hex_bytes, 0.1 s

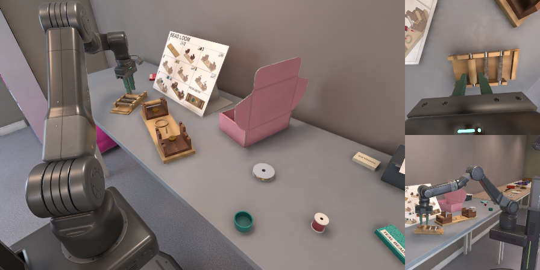R -368 450 1004, 0 100 1, -27 1 -96, 28. Base. Camera 514, -2 59 80, 100 3 0

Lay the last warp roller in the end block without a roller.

8007FF8817FD8017E4BEF800800800
